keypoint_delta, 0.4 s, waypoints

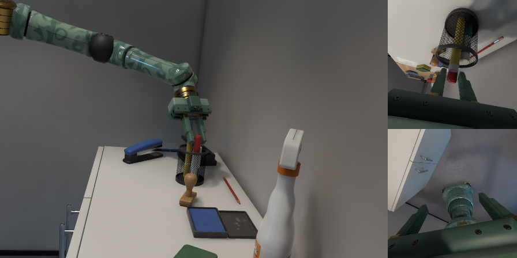R -446 75 712, 0 100 0, -58 0 -81, 110. L 39 265 949, 29 70 -65, 91 0 41, 26. Camera 394, 3 24 97, 99 -11 0

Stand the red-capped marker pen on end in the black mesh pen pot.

R500500500 L500494500
